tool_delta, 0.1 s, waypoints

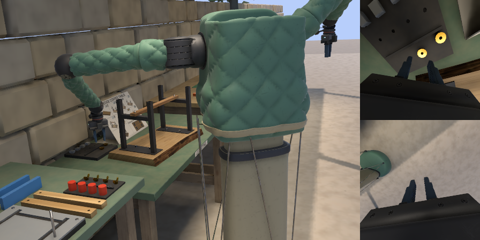R 864 269 2208, 0 100 0, 68 0 73, 22. L -526 685 2113, 0 100 0, 90 0 44, 40. Base. Camera 1491, -2 27 96, 100 6 0

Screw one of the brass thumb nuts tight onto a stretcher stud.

R500499499500501500500 L509504519500500491500 B500500499
